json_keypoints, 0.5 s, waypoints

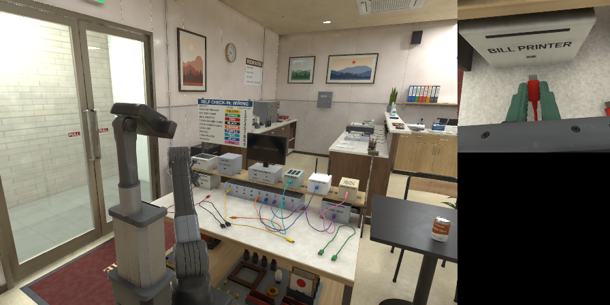R 678 455 50, 64 1 -77, 2 -100 0, 15. Base. Camera -555 -516 656, 83 50 -24, 51 -86 2
{"arm": {"points": [601.1, 453.4, 142.6, 677.7, 471.9, 50.5, 678.3, 437.2, 50.5]}, "base": [0.0, 0.0, 0.000]}

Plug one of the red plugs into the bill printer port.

{"arm": {"points": [630.7, 455.6, 142.5, 707.5, 466.3, 50.3, 707.7, 446.3, 50.4]}, "base": [-0.1, 0.2, 0.000]}
